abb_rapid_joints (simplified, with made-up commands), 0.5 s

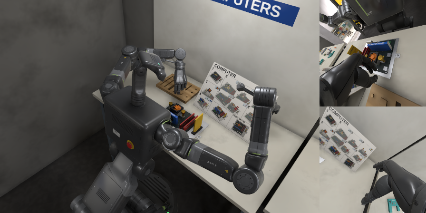R joints 142 86 -78 107 96 -108 23, 341 -443 334, 0 0 -100, 100 0 0, 96, tips 15 -12 123, 21 106 124, 4 106 125, -13 107 122, -28 104 102. L joints 103 33 -92 85 134 -88 -84, 444 96 105, -4 -2 -100, 72 69 -4, 10, tips 15 -35 124, 23 -60 125, 6 -60 124, -10 -40 65, -21 -39 59. Torso joints 203. Base. Camera -500 -641 1110, 53 49 -69, 69 -73 1
T_ROB_R: MoveAbsJ [142.2,85.9,-78.4,107.4,96.5,-108.2,22.6], v10, fine, tool0;
T_ROB_R: g_MoveTo 96.0;
T_ROB_R: Set_thumb [14.9,-12.0,123.1];
T_ROB_R: Set_index [21.1,105.6,124.2];
T_ROB_R: Set_middle [3.9,106.3,125.3];
T_ROB_R: Set_ring [-12.5,106.7,121.6];
T_ROB_R: Set_little [-28.1,104.4,102.2];
T_ROB_L: MoveAbsJ [103.5,33.3,-91.9,84.9,133.8,-88.5,-84.3], v10, fine, tool0;
T_ROB_L: g_MoveTo 10.2;
T_ROB_L: Set_thumb [15.1,-35.1,123.6];
T_ROB_L: Set_index [23.2,-60.2,124.8];
T_ROB_L: Set_middle [5.8,-60.4,124.4];
T_ROB_L: Set_ring [-9.7,-40.4,65.3];
T_ROB_L: Set_little [-21.3,-39.0,59.3];
Set_torso [203.2];
Set_base [0.0,0.0,0.0];

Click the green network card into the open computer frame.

T_ROB_R: MoveAbsJ [142.1,86.0,-78.5,107.4,96.4,-108.0,22.5], v10, fine, tool0;
T_ROB_L: MoveAbsJ [104.1,35.2,-93.9,70.0,131.0,-79.2,-72.6], v300, fine, tool0;
T_ROB_L: g_MoveTo 14.0;
T_ROB_L: Set_thumb [14.7,-32.2,124.1];
T_ROB_L: Set_index [23.3,-61.7,125.0];
T_ROB_L: Set_middle [5.8,-61.3,124.7];
T_ROB_L: Set_ring [-9.7,-40.6,65.6];
T_ROB_L: Set_little [-21.0,-39.0,59.8];
